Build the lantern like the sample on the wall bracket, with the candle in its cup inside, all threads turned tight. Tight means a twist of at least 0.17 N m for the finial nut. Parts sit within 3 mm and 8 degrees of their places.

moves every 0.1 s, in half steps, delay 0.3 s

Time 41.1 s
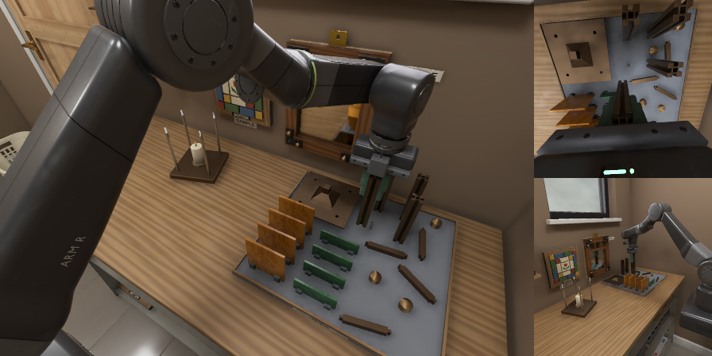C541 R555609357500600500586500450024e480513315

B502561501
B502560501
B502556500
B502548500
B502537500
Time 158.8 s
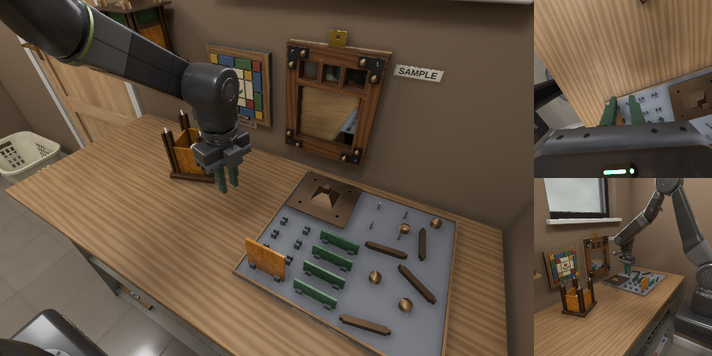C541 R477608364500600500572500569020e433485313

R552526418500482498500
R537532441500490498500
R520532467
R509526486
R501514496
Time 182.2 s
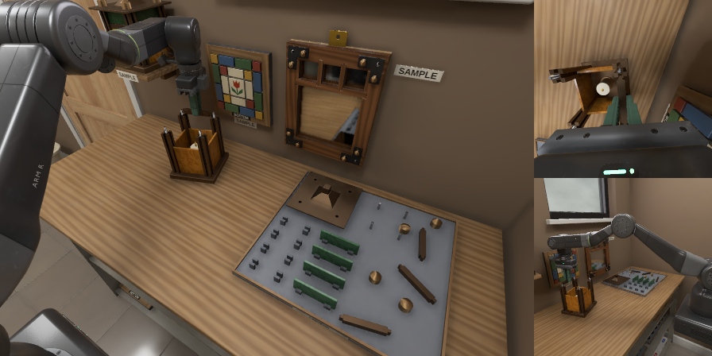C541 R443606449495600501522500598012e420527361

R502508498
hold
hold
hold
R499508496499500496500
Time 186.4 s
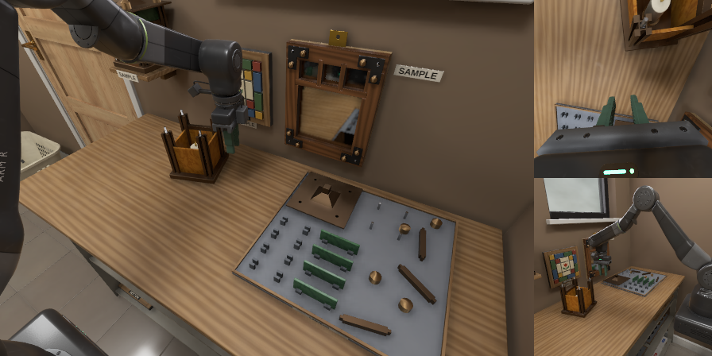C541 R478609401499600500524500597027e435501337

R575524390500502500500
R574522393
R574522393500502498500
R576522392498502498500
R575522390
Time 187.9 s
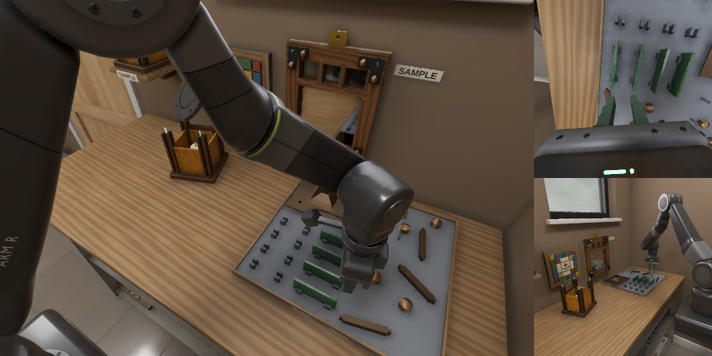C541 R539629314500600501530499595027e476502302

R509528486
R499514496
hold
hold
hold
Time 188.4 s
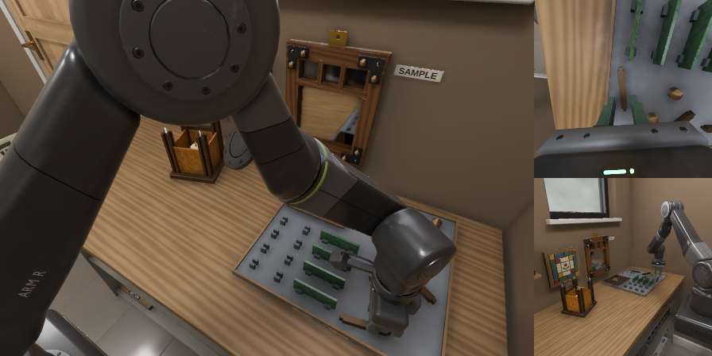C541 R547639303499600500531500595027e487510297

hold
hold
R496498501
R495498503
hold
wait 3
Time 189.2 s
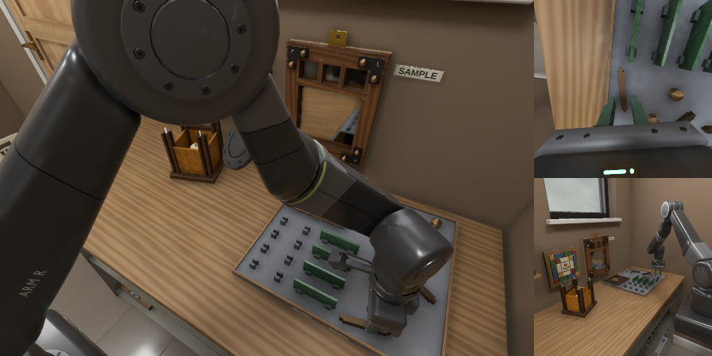C541 R547639303500600500531500595027e487510297

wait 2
R490516500500500498496
R484532501
R488536502
R496528501502498500500
R498516498
R498506498
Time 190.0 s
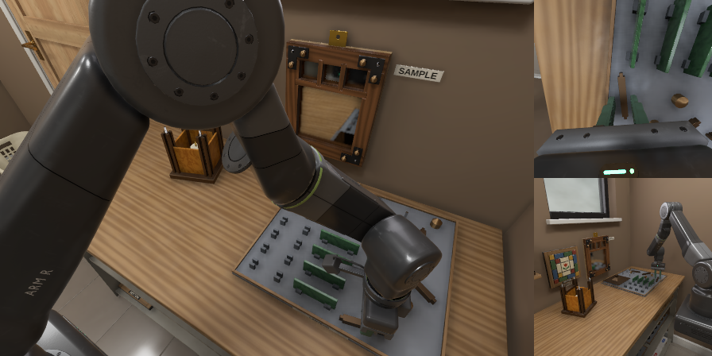C541 R545644303500600500531500595027e488511298

hold
hold
R498498500500500500477
hold
hold
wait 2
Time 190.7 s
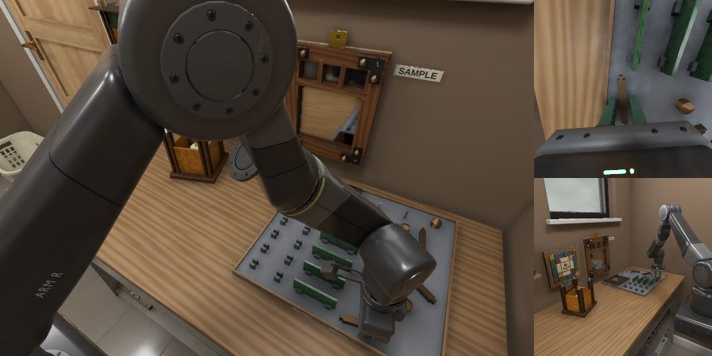C541 R545647303500600500530500595023e490514299

hold
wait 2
R498482498500502500500
R496460501
R491428506500506498500
R483404516500512500500
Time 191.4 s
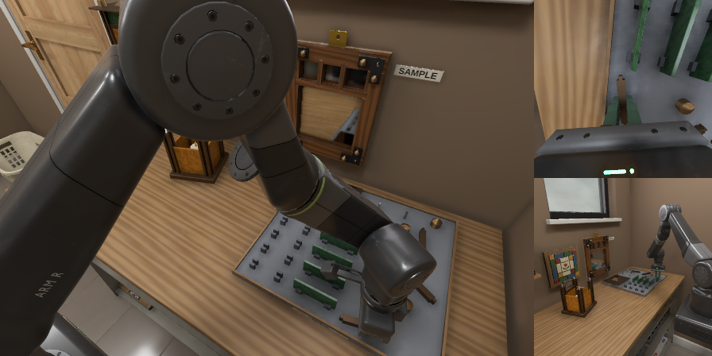C541 R545647304500600500530500595012e490514299

R468394533500518500500
R453396551500522500500
R438410568502528500500
R428426578502532502500
R422444586502534502500
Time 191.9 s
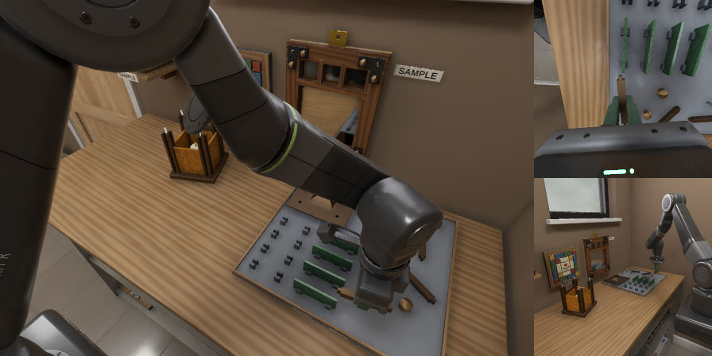C541 R542628307501600500538499592012e478502297

R419456590502534500500
R415468593502534500500
R414474595502534502500
R414480595502532502500
R414482595502532502500
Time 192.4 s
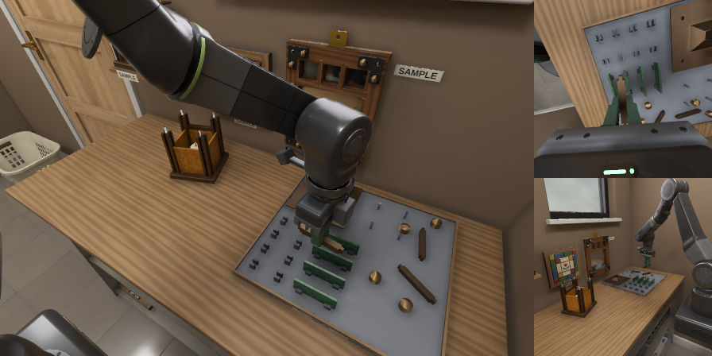C541 R521609331502600501566498575012e458489302

R414484595502532502500
R414484595502532502500
R416484595502532502500
R416484595502532502500
R413486594502532502500
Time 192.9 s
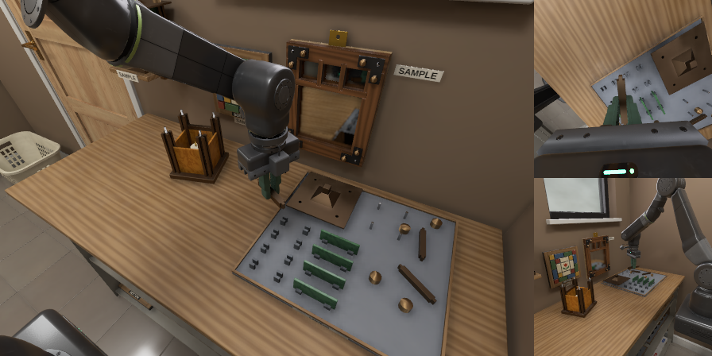C541 R498604357501600502585498552012e444486309

R414486595502532502500
R416484595504530501500
R416484595504530501500
R416484595502528502500
R416484595502528502500
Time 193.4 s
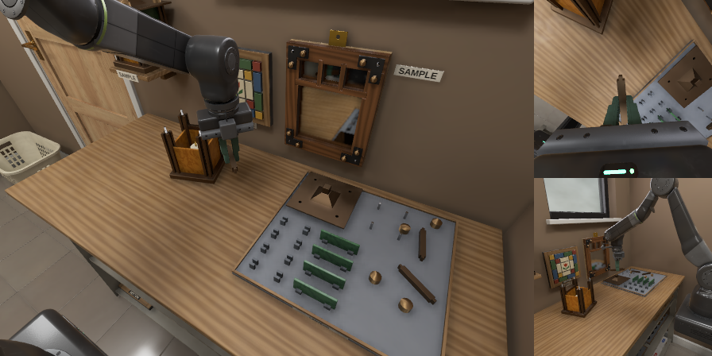C541 R478601380502600503596498528012e432487318

R416484595502526502500
R416484595502524502500
R417484593502524502500
R417484593502522502500
R417488593502520502500
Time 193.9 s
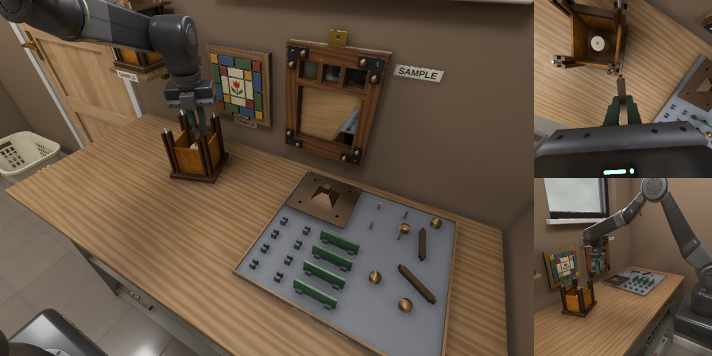C541 R452596409502600504600498500012e422492329

R420498588502518502500
R435516571502512502500
R455530550502506500500
R479534525
R493526506
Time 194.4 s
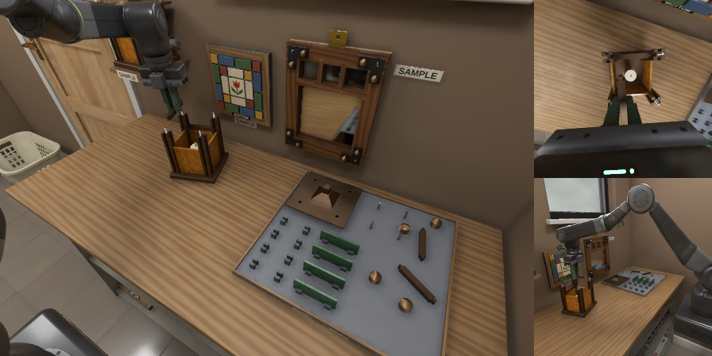C541 R430595434502600505598499481012e412503344

R501512496500500502500
hold
hold
R502498498
hold
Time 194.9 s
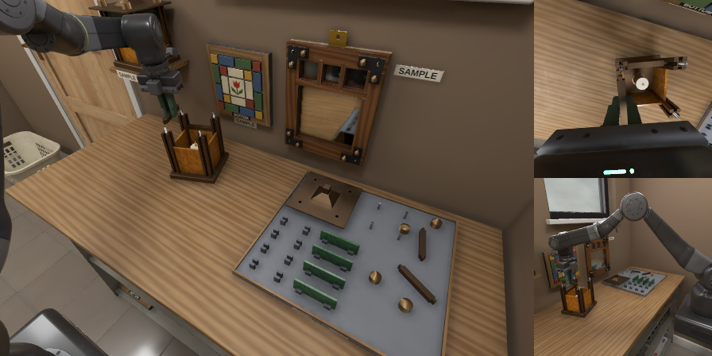C541 R426601439502600505598499479012e409510350

hold
R503498495
R505498495
hold
hold
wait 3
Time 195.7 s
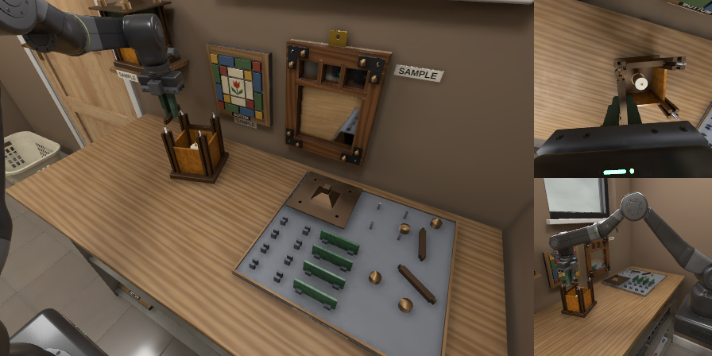C541 R427601439502600505598499479012e410510350

hold
R502508498
R502516498
R502520498
R500518498502502500500
R500514498
R501510496500500500500
R501506496
R501504496
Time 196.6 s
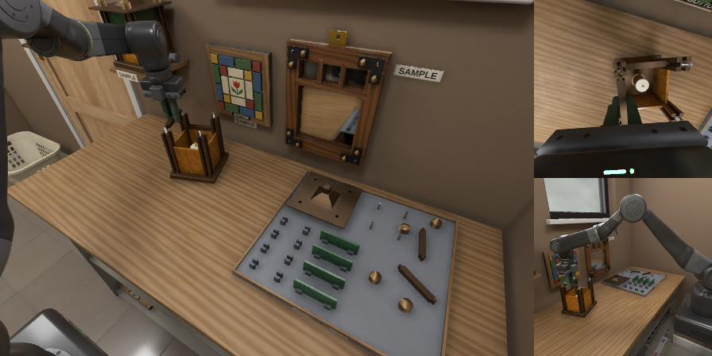C541 R427606439502600505598499479012e410512351

R499504496
R499506496
R501504496
R501502496
hold
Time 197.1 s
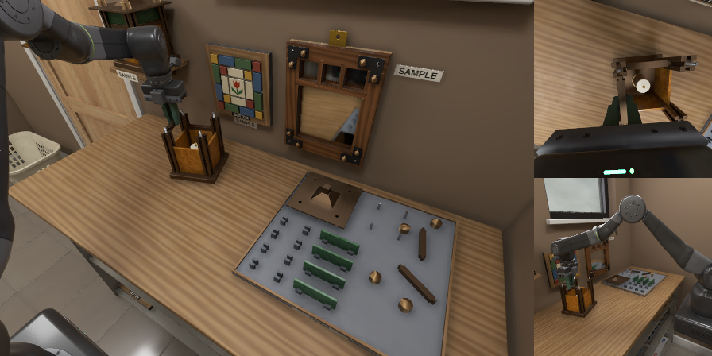C541 R427608439502600505598499479012e409512352

hold
R501508496496500501500
R502520498492500502500
R502534498492500502500
R500538498496500501500
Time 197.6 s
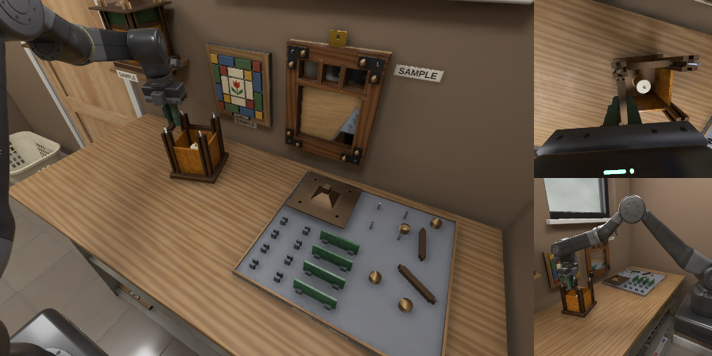C541 R427609439502600505598499479012e409512352

R500534498
R502526498
R502518498
R502510498
R500504498
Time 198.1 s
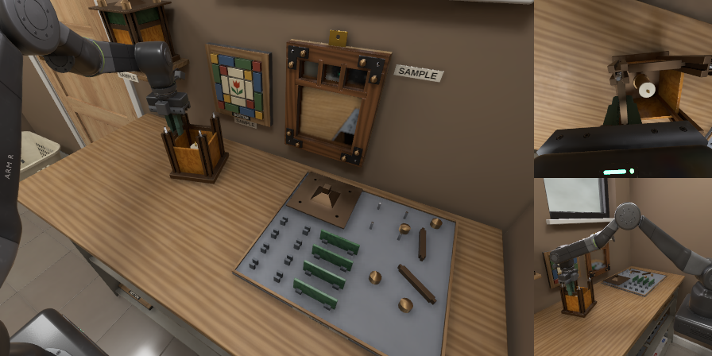C541 R427618439501600500598499479012e410518356

hold
hold
hold
R502498498500500500500
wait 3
R500498498500500500511
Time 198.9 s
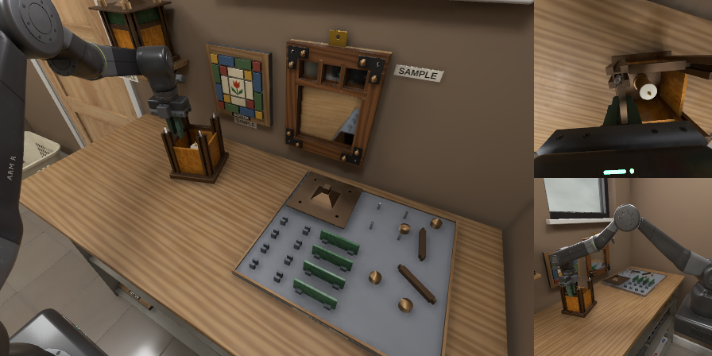C541 R427620439501600500598499479012e410520357

R501500496
hold
hold
hold
hold
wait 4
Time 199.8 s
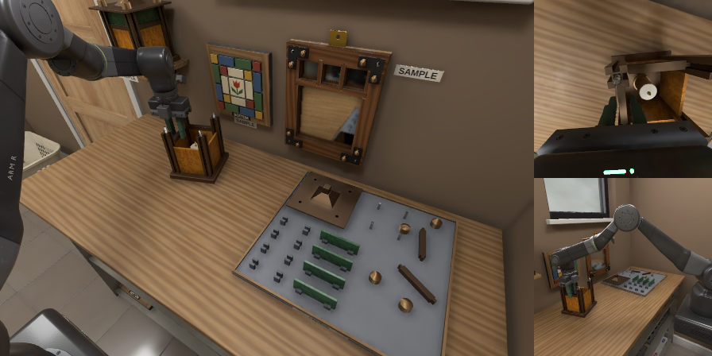C541 R427620439501600500598499479023e410520357

R500498498
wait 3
R500482498
R501460496500500500504
R508426490502498500500
R521404481500494500500
R549406461500490500500
R578430441500488500500
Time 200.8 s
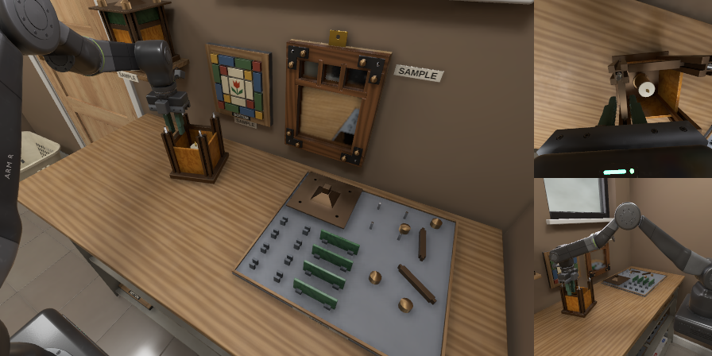C541 R427617439501600500598499479023e410518356

R597464425500488500500
R604490419500486500500
R606510419498486500500
R606520419498486500500
R604524419500486500500
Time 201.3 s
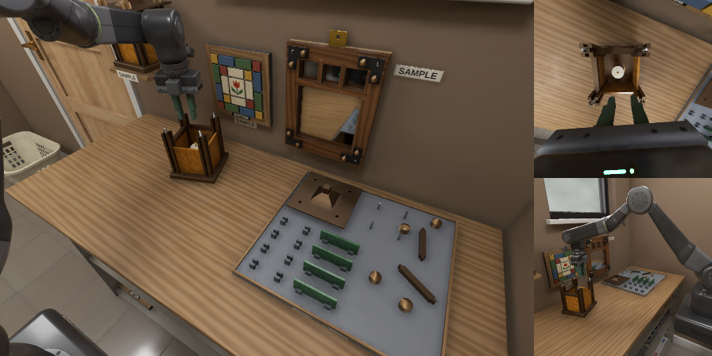C541 R445598425501600501599499489027e417504344

R604524419500486500500
R604524419500486500500
R604528419500486498500
R604528419500486498500
R602526420500486500500
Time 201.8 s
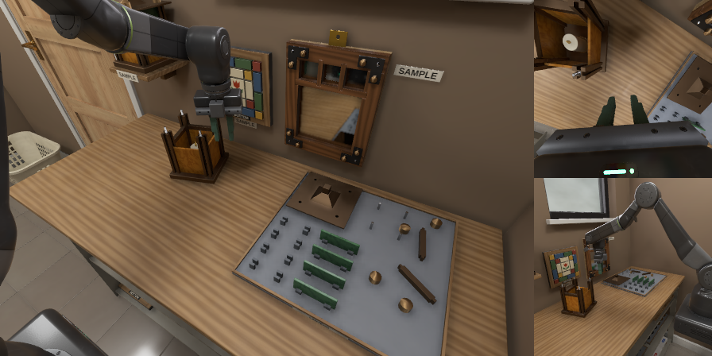C541 R473603404500600500600500502027e431498335

R604526419500486500500
R604526419500486498500
R602526422500486498500
R602524422500484498500
R602526420498486500500
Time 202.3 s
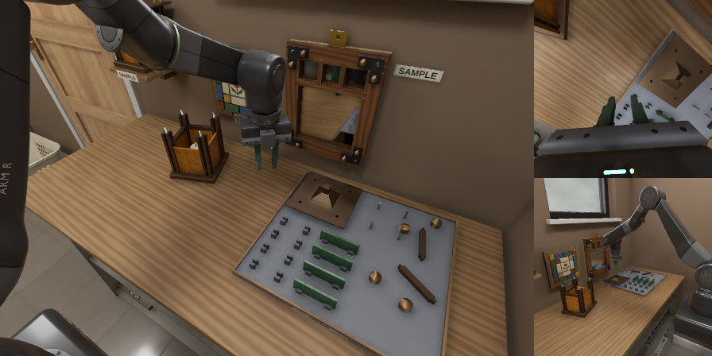C541 R501611383500600501599500515027e446499329

R602526420498486500500
R604526421500486498500
R602524422500488498500
R602524420500488498500
R602526422500488498500
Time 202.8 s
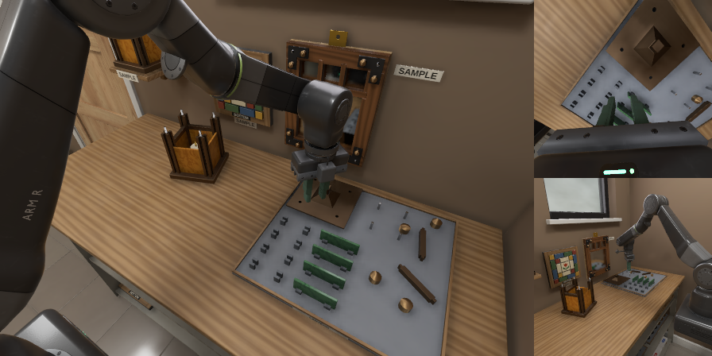C541 R526618364499600500596501528027e464504323

R602526422500490500500
R600526422500490500500
R598528422500490498500
R595532425500492498500
R579538439500494498500
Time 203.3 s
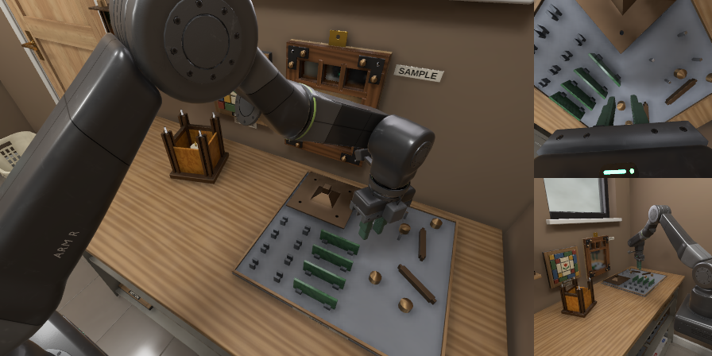C541 R555625343500600500592500538027e482515315

R558542455
R530538475
R512528489
R501514496
hold
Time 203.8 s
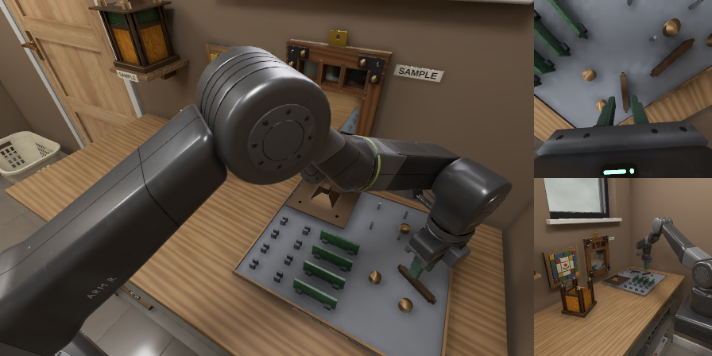C541 R578635326500600500590500544027e498532307

hold
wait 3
R496496501
R495496503
hold
hold
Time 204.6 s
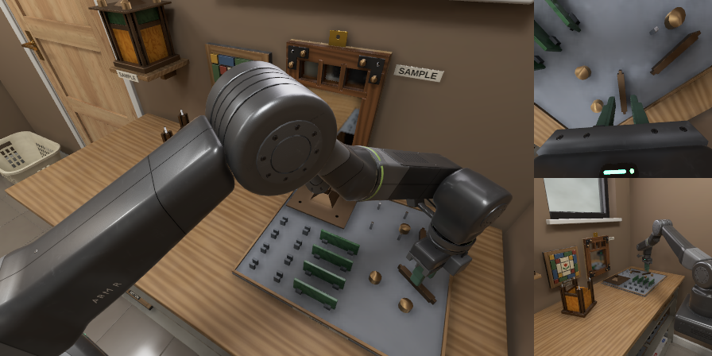C541 R579639324500600500590500544027e500535307

R498498498
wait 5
R496514499
R496532499
R498536500
R498528500
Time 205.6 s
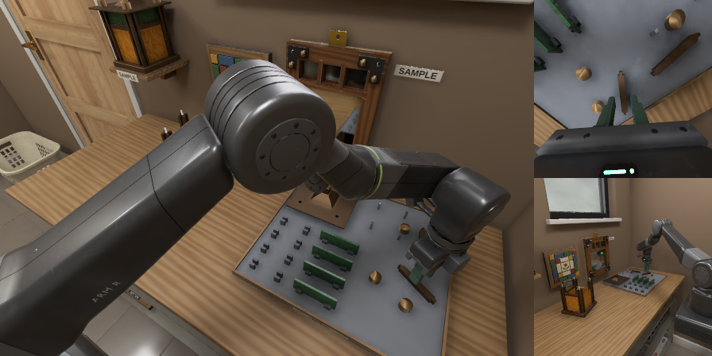C541 R579639325500600500590500544027e500535307

R498516500
R498506498
R498500498
R498498498500500500473
hold
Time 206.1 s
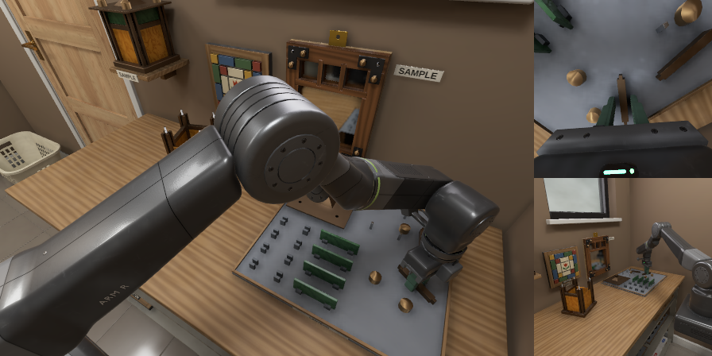C541 R579647325500600500590500544027e501539308

hold
hold
hold
hold
hold
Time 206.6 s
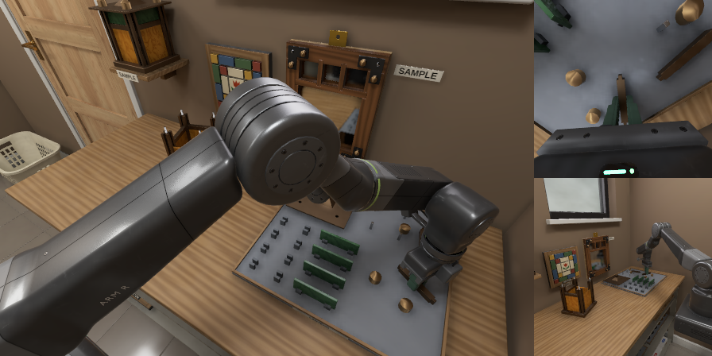C541 R579647324500600500590500544013e501539308

hold
R496482501
R491462506
R468442525502504500500
R444432544502508500500
R422436565500512500500
R410450576500512500500
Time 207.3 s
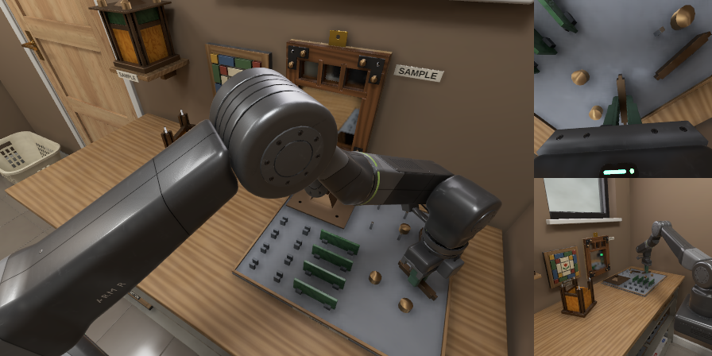C541 R579644325500600500590500544012e500537308

R402460581500514502500
R402462581502514502500
R401464582502514500500
R401464582502516500500
R401462584502516502500
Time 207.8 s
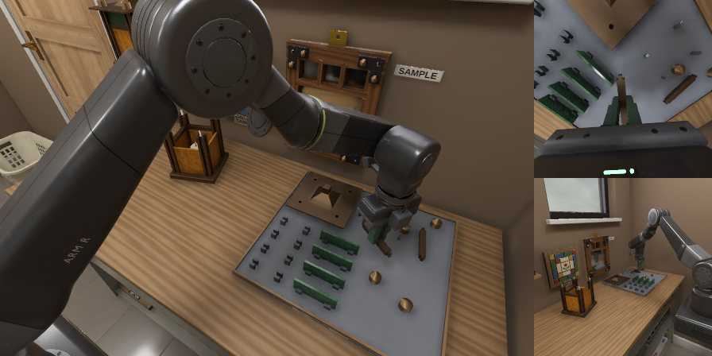C541 R556628344500600501594499533012e485519315

R403462583502516502500
R402464581500518502500
R402464581500518500500
R401464582502518500500
R401462582502516502500
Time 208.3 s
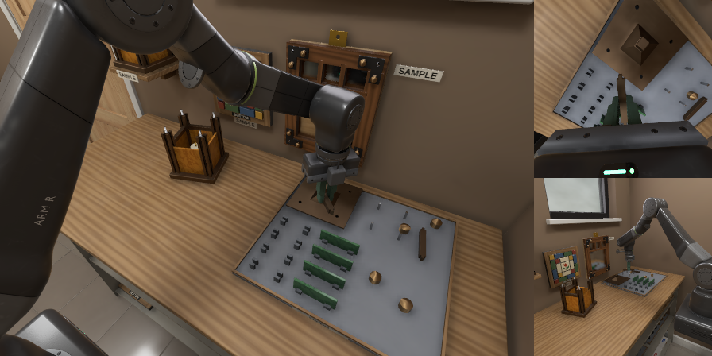C541 R533620365501600502598499521012e467508323

R402462581502516502500
R405464583502518502500
R402464581502518502500
R402464581502516500500
R402464581502514500500
